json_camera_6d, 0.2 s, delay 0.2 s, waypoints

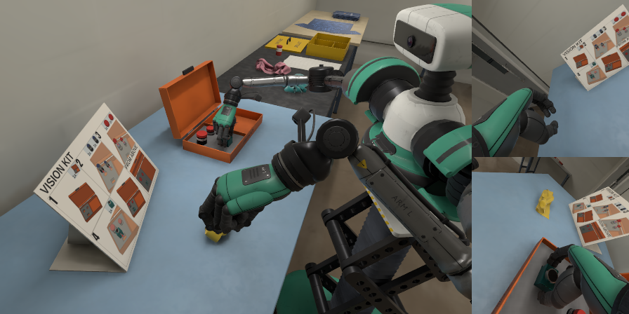R -37 -71 1249, -6 82 57, -39 51 -77, 57, tips 15 10 125, 24 82 125, 7 82 125, -10 41 61, -21 39 56. L -10 110 502, -20 81 56, 98 14 15, 14, tips 16 -35 122, 23 -64 124, 6 -64 124, -10 -40 65, -22 -39 59. Base. Camera 1555, 6 -82 -57
{"right": {"position": [-0.037, -0.071, 1.249], "rotation": [0.921, 0.265, -0.285, -0.386, 0.512, -0.767], "gripper": 0.057, "thumb": [0.015, 0.010, 0.125], "index": [0.024, 0.082, 0.125], "middle": [0.007, 0.082, 0.125], "ring": [-0.010, 0.041, 0.061], "little": [-0.021, 0.039, 0.056]}, "left": {"position": [-0.010, 0.110, 0.502], "rotation": [-0.042, -0.574, 0.817, 0.979, 0.140, 0.149], "gripper": 0.014, "thumb": [0.016, -0.035, 0.122], "index": [0.023, -0.064, 0.124], "middle": [0.006, -0.064, 0.124], "ring": [-0.010, -0.040, 0.065], "little": [-0.022, -0.039, 0.059]}, "base": [0.000, 0.000, 0.000]}

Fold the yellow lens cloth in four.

{"right": {"position": [-0.034, -0.113, 1.210], "rotation": [0.920, 0.264, -0.290, -0.388, 0.515, -0.764], "gripper": 0.056, "thumb": [0.015, 0.011, 0.125], "index": [0.024, 0.083, 0.125], "middle": [0.006, 0.083, 0.125], "ring": [-0.010, 0.040, 0.066], "little": [-0.021, 0.039, 0.059]}, "left": {"position": [-0.023, 0.097, 0.541], "rotation": [-0.002, -0.685, 0.728, 0.981, 0.139, 0.134], "gripper": 0.028, "thumb": [0.015, -0.025, 0.124], "index": [0.024, -0.068, 0.125], "middle": [0.006, -0.068, 0.126], "ring": [-0.010, -0.040, 0.067], "little": [-0.021, -0.039, 0.060]}, "base": [0.000, 0.000, 0.000]}
